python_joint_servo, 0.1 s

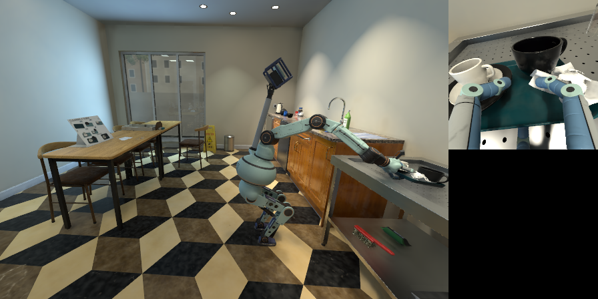R joints 45 50 64 100 42 16, 669 -459 87, 91 -4 -40, -29 -76 -58, 48, tips 0 -32 146, 28 16 147, -28 16 146. Torso joints 93. Base. Camera -410 -1468 493, 1 96 -27, 100 -1 2
arm.servo_j([0.777, 0.870, 1.121, 1.750, 0.738, 0.287])
arm.gripper.move(0.048)
arm.move_thumb(0.000, -0.032, 0.146)
arm.move_index(0.028, 0.016, 0.147)
arm.move_middle(-0.028, 0.016, 0.146)
torso.move(0.093)
base.move(0.000, 0.000, 0.000)

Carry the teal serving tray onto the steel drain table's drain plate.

arm.servo_j([0.778, 0.874, 1.135, 1.814, 0.765, 0.155])
arm.gripper.move(0.069)
arm.move_thumb(0.000, -0.038, 0.147)
arm.move_index(0.033, 0.019, 0.147)
arm.move_middle(-0.047, 0.025, 0.145)
